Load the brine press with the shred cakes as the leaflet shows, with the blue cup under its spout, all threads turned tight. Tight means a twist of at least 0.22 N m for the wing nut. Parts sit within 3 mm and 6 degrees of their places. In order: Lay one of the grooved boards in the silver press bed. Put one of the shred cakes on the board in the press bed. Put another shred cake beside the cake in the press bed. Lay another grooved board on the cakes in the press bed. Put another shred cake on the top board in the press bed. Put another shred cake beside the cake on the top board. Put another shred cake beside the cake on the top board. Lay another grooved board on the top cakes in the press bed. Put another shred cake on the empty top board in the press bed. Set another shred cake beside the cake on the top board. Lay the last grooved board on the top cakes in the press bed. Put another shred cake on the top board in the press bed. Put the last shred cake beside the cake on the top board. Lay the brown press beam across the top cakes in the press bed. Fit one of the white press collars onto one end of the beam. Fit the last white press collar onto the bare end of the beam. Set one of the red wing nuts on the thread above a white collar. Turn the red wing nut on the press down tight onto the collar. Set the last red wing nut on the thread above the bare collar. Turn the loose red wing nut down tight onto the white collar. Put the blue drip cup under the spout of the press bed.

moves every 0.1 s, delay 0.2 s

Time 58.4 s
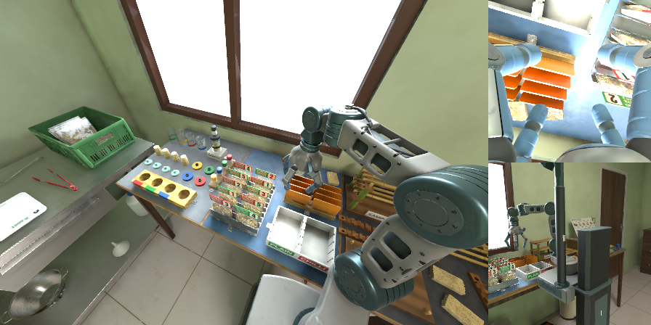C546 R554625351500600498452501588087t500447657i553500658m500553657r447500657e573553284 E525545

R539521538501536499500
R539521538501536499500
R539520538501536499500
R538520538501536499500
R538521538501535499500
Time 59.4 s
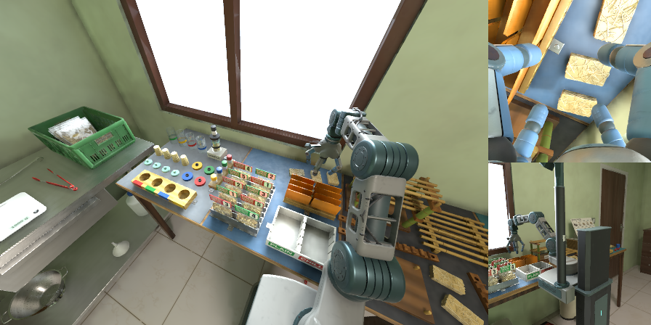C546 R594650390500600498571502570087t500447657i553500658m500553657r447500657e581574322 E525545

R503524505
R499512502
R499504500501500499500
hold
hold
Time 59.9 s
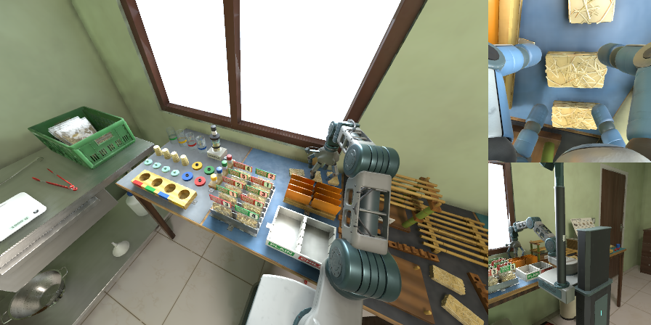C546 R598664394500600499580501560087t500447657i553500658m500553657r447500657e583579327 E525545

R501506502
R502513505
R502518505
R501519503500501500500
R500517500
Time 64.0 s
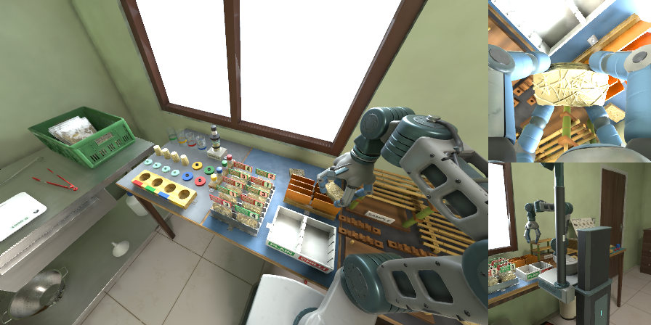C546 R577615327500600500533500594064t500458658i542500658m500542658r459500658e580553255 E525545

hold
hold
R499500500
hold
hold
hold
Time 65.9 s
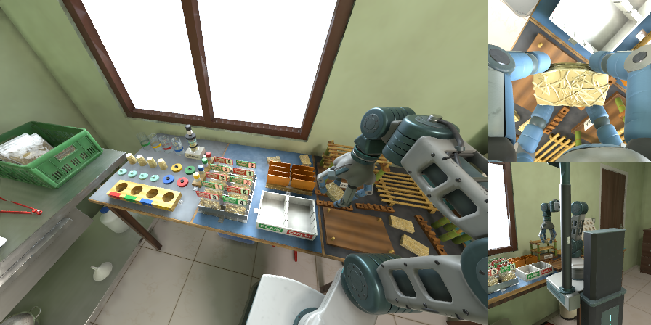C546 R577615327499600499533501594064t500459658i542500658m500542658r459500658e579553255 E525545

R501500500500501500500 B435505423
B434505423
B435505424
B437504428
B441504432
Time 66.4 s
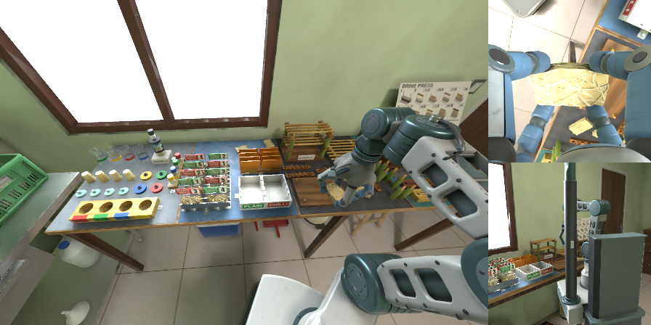C546 R577615327499600499534501594064t500459658i542500658m500542658r459500658e579553256 E525545

B446504436
R499500501 B451503442
B457503452
B465502460
B473502469
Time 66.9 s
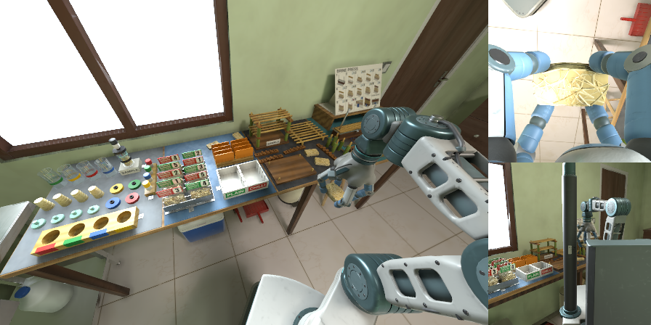C546 R577615327500600499534501594064t500459658i542500658m500542658r459500658e579553256 E525545

R500500502 B481501480
B490501490
R499500501500499499500 B499501496
B508501493
B516501485
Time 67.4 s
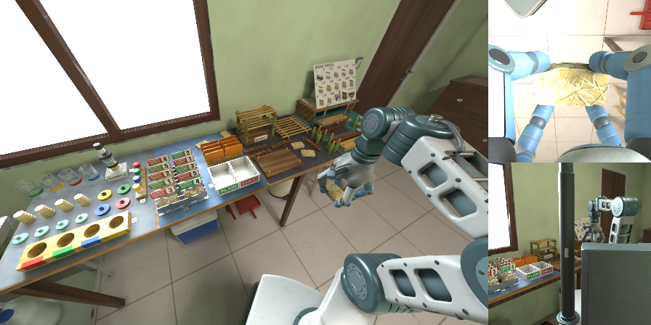C546 R577615327500600500533500594064t500459658i542500658m500542658r459500658e579553255 E525545

B523500475
B531500465
B538499460
R501500501 B544498456
B550498451
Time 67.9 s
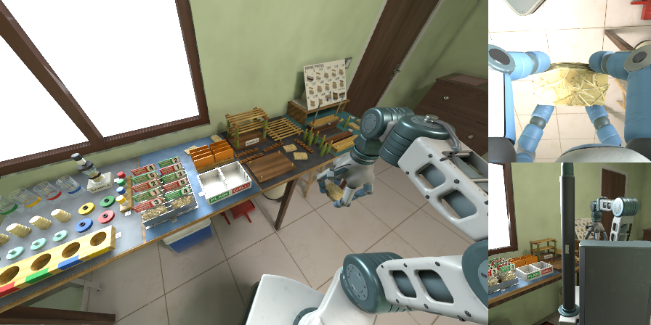C546 R577615327500600500533500594064t500459658i542500658m500542658r459500658e578553254 E525545

B555497449
B560496445
R501500500500501501500 B564496442
B566495442
B568495440
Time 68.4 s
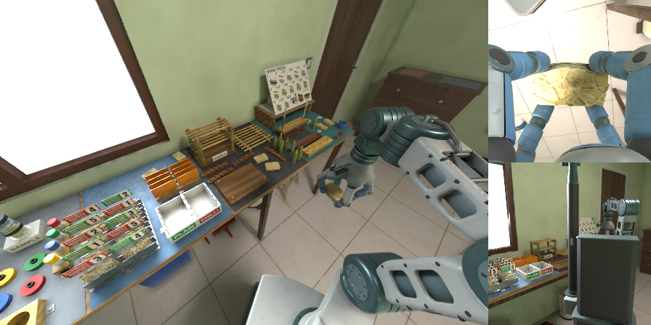C546 R577615327500600500534500594064t500459658i542500658m500542658r459500658e580553255 E525545

B570495441
B570495443
B570495444
B568495446
B565495449
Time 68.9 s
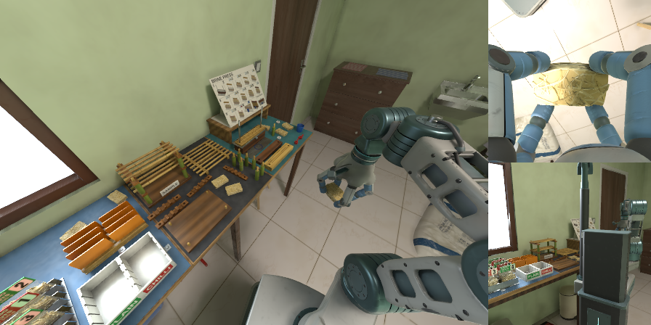C546 R577615327500600499534501594064t500459658i542500658m500542658r459500658e579553255 E525545

B562496452
B558496457
B553497460
B547497464
B541497469
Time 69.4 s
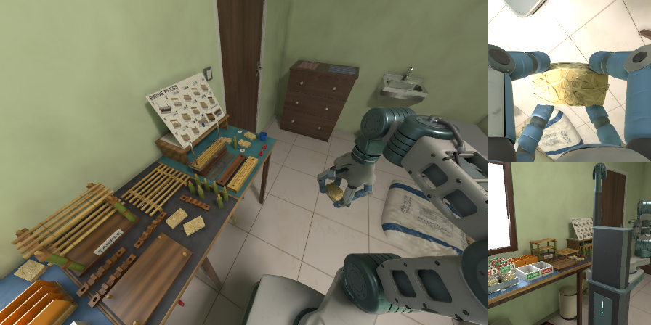C546 R577615327500600499534501594064t500459658i542500658m500542658r459500658e578553253 E525545

B534498474
B526498482
R498500499500499499500 B519498488
B512499494
R499499500500500500500
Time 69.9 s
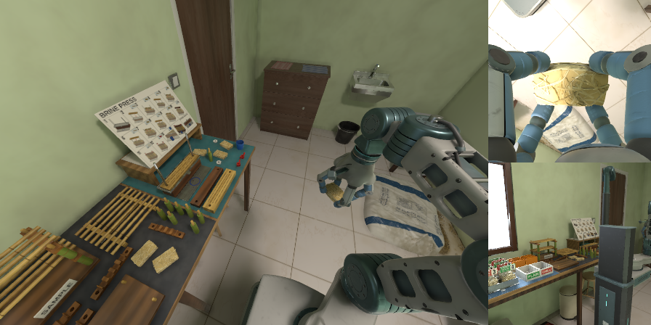C546 R577615327500600499534501594064t500458658i542500658m500542658r459500658e579553255 E525545

B505499507
B512499515
B521499528
B530500543
R499500501 B538501556
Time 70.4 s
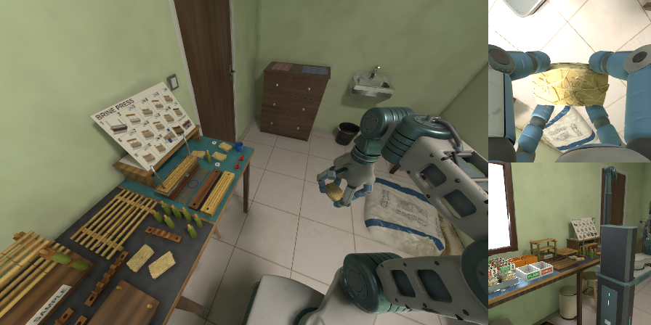C546 R577615327500600499534501594064t500458658i542500658m500542658r459500658e579553254 E525545

B544502566
R499500501 B549503573
B554504580
B559505583
B562506585
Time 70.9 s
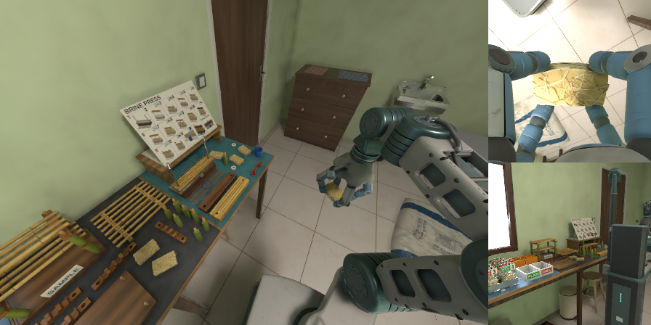C546 R577615327500600500534501594064t500458658i542500658m500542658r459500658e579553256 E525545

B563507585
R499500500500499500500 B563507583
B562507579
R500500500500500500500 B560506574
B556506568
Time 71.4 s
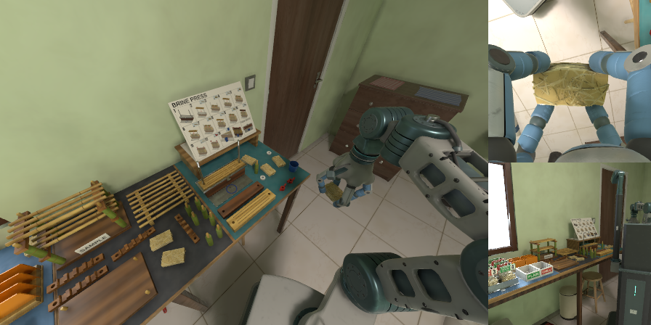C546 R576615327500600499533501595064t500458658i542500658m500542658r459500658e579553255 E525545

B552505562
B547505554
B540504545
B532503535
R500499499 B524503525
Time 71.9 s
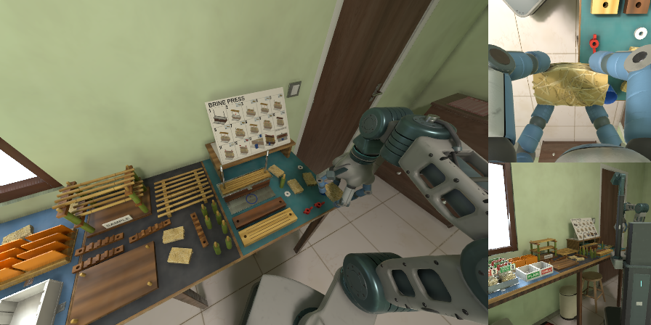C546 R576615327500600499533501594064t500458658i542500658m500542658r459500658e579553255 E525545

R501499499 B516502516
B508502506
hold
hold
hold
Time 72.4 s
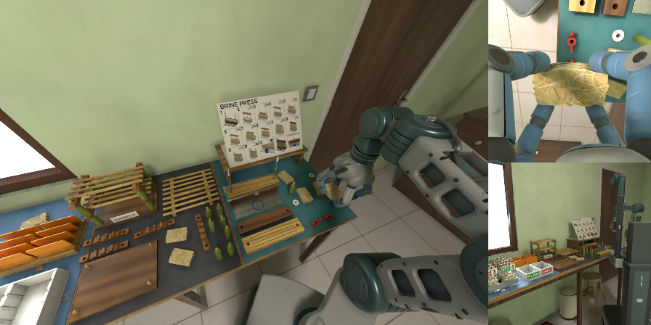C546 R577615327500600499533501594064t500458658i542500658m500542658r459500658e579553256 E525545

hold
B500500500
hold
hold
hold
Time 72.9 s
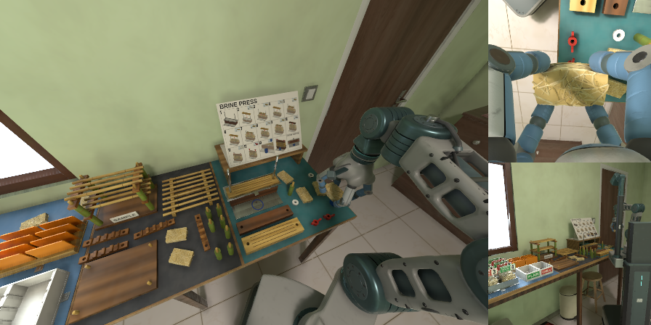C546 R577615327500600499533501594064t500458658i542500658m500542658r459500658e579553256 E525545

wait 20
R496498504500494500500
R490497510500487500500
R483497517500478500500
R478496522500470500500
R475495524500466500500
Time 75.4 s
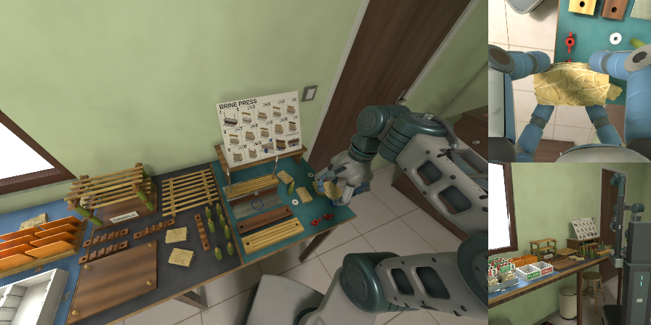C546 R574614330500600499520501598064t500458658i542500658m500542658r459500658e579552260 E525545

R474495525500465500500
R474495526500465501500
R474495526501465501500
R474495526501465501500
R475495525501466500500
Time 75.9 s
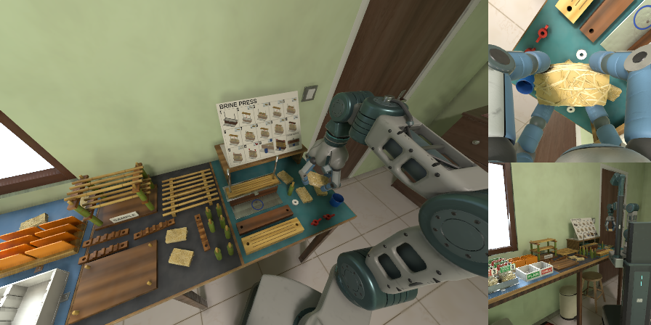C546 R560612343500600499458501591064t500459658i542500658m500542658r459500658e575552275 E525545

R479496521500471500500
R484497517500477500500e480501518
R486498514501480501500e472499513
R486497512501483500500e467498509
R489497510500487500500e466499506
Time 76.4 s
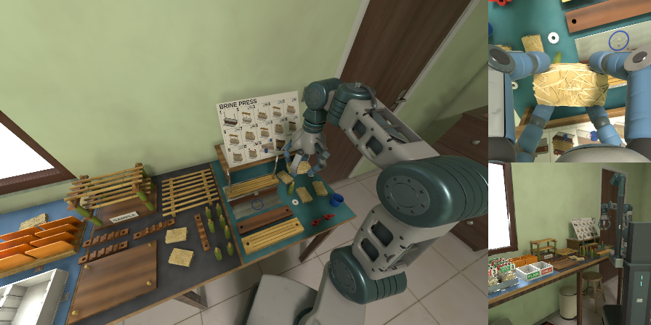C546 R548610356500600499415500552064t500459658i542500658m500542658r459500658e565553287 E525545

R494497505500492500500e476499503
Re490500501
hold
hold
hold
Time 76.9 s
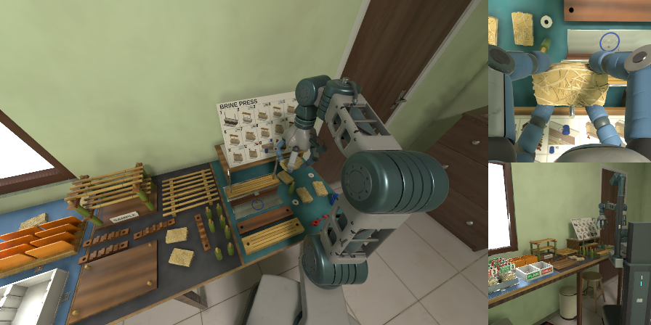C546 R545609358500600499408500540064t500459658i542500658m500542658r459500658e555552289 E525545

hold
hold
hold
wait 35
R492498506e474500500
R482496512e460501505
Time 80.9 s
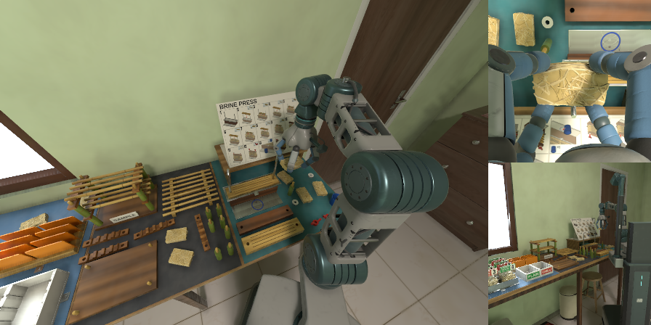C546 R545609358500600499409500541064t500459658i542500658m500541658r459500658e555552289 E525545

R466493518e464504516
R460490524
R462502526
R463515523
R474524515e483506513
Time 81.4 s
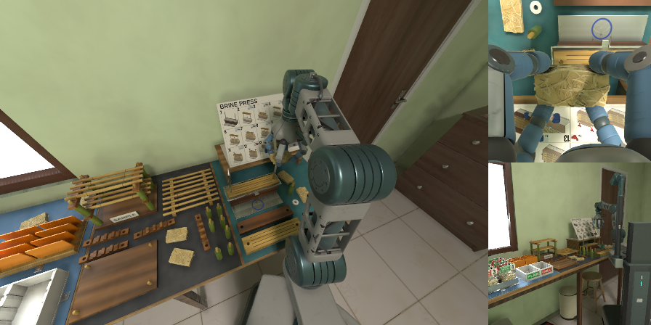C546 R531607367500600499409500541064t500459658i542500658m500541658r459500658e539555298 E525545

R487529508e487502504
R493533504
R496542502
R499550501
R500552499
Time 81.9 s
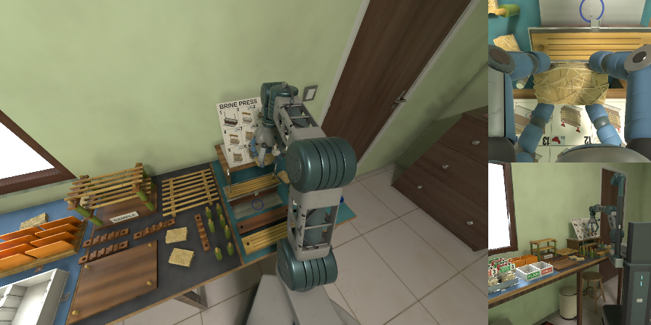C546 R521623373500600499409500541064t500459658i542500658m500541658r459500658e533557303 E525545

R500550499
R500538499
R501525500
R501512499
hold
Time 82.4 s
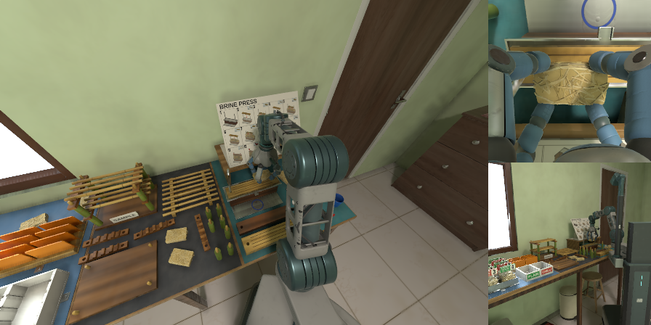C546 R521647373500600499409500541064t500459658i542500658m500541658r459500658e533558306 E525545

hold
R500499500
hold
hold
hold
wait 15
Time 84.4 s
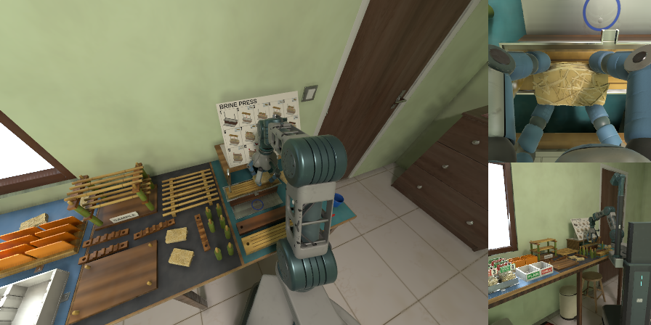C546 R521649373500600499409500541064t500459658i542500658m500541658r459500658e533558307 E525545

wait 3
R501506501
R501512501
R501514501
R500511500
R500506500
hold
